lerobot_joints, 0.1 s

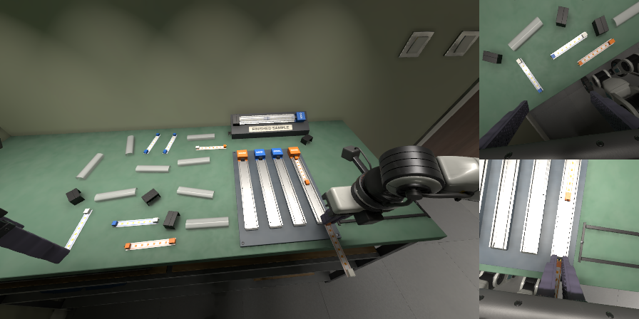R joints 96 66 -108 136 -106 76 67, 358 -244 52, 17 1 -98, 9 -100 0, 11. L joints 76 102 -65 134 -79 97 -166, 265 400 152, 0 0 -100, -34 -94 0, 128. Torso joints 389. Base. Head 0 46. Camera 151 0 499, 70 0 -72, 0 -100 0
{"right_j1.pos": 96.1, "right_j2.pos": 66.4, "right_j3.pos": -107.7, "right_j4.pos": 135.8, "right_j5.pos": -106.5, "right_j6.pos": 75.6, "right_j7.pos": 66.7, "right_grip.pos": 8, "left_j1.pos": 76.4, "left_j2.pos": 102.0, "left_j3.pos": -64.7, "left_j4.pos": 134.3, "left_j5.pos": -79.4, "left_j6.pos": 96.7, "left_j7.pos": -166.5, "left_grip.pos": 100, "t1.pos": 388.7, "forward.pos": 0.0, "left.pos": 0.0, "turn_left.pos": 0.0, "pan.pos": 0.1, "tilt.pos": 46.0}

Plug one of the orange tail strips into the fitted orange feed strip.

{"right_j1.pos": 94.6, "right_j2.pos": 66.1, "right_j3.pos": -108.4, "right_j4.pos": 135.2, "right_j5.pos": -108.4, "right_j6.pos": 74.5, "right_j7.pos": 67.0, "right_grip.pos": 0, "left_j1.pos": 76.4, "left_j2.pos": 102.0, "left_j3.pos": -64.7, "left_j4.pos": 134.2, "left_j5.pos": -79.4, "left_j6.pos": 96.7, "left_j7.pos": -166.5, "left_grip.pos": 100, "t1.pos": 388.7, "forward.pos": 0.0, "left.pos": 0.0, "turn_left.pos": 0.0, "pan.pos": 0.1, "tilt.pos": 45.9}
